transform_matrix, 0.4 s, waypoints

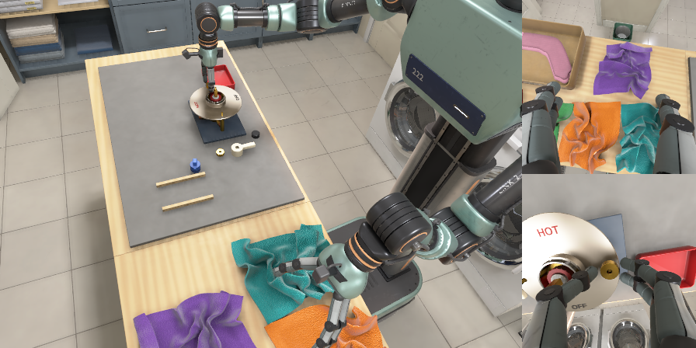R 448 -599 116, 0 0 -100, -22 -97 0, 30, tips 0 -24 145, 12 23 147, -12 23 147. L 603 238 279, 58 0 -82, 0 -100 0, 126, tips 0 75 145, 12 -74 147, -12 -74 147. Base. Camera 810 391 933, -33 -53 -78, -89 44 7
right matrix: 0.975 -0.223 0.002 0.448 -0.223 -0.975 -0.003 -0.599 0.003 0.003 -1.000 0.116; gripper: 0.030; thumb: 0.000 -0.024 0.145; index: 0.012 0.023 0.147; middle: -0.012 0.023 0.147
left matrix: 0.815 0.001 0.579 0.603 -0.001 -1.000 0.002 0.238 0.579 -0.002 -0.815 0.279; gripper: 0.126; thumb: 0.000 0.075 0.145; index: 0.012 -0.074 0.147; middle: -0.012 -0.074 0.147
base: 0.000 0.000 0.000

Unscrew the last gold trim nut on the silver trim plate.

right matrix: 0.440 -0.898 -0.002 0.448 -0.898 -0.440 -0.001 -0.599 0.000 0.003 -1.000 0.115; gripper: 0.031; thumb: 0.000 -0.025 0.145; index: 0.012 0.024 0.147; middle: -0.012 0.022 0.147
